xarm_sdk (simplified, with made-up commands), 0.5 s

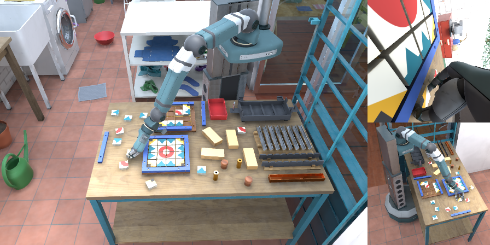R 327 -677 15, -29 -56 -78, 89 -46 0, 24, tips 15 18 125, 15 72 126, 7 43 74. Base. Camera 1234 -684 1067, -69 21 -70, 29 96 0
arm.set_servo_cartesian([326.6, -677.1, 15.1, -179.8, 38.9, 62.9])
arm.set_gripper_position(215)
arm.move_thumb(15.1, 18.4, 124.6)
arm.move_index(14.9, 72.1, 125.8)
arm.move_middle(6.7, 43.2, 74.0)
base.move(0.0, 0.0, 0.0)

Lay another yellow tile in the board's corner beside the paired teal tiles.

arm.set_servo_cartesian([320.6, -680.1, 15.5, -180.3, 22.8, 48.5])
arm.set_gripper_position(71)
arm.move_thumb(16.0, 27.4, 122.6)
arm.move_index(15.9, 62.7, 123.8)
arm.move_middle(6.7, 43.2, 71.0)
